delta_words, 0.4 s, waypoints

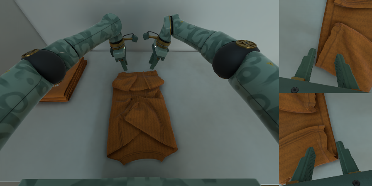R 69 406 488, -31 95 -3, -7 1 100, 39. L -79 408 478, 17 99 1, 6 0 -100, 36. Base. Head 0 54. Camera 480, 0 81 58, 100 0 0

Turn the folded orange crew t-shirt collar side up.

R left 5 down 52 away 1 tipaway 1 tipright 2 open 3 L right 1 down 52 away 1 tipnear 1 B500500500 E500500
